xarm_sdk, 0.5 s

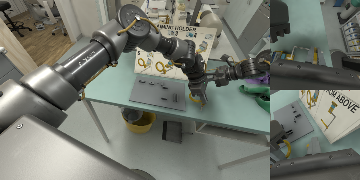R 703 -104 69, 8 71 -70, 99 -11 0, 0. L 579 -135 58, -7 -58 -81, -99 12 0, 10. Camera 118 32 547, 59 27 -76, 42 -91 0
right.set_servo_cartesian([702.7, -104.3, 68.8, 179.9, -45.6, 83.8])
right.set_gripper_position(0)
left.set_servo_cartesian([579.2, -135.0, 57.8, 179.9, -35.9, -96.7])
left.set_gripper_position(74)

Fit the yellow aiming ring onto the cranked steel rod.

right.set_servo_cartesian([702.8, -104.4, 61.8, 180.3, -45.0, 83.5])
right.set_gripper_position(3)
left.set_servo_cartesian([580.1, -135.4, 43.6, 179.8, -35.9, -96.6])
left.set_gripper_position(0)
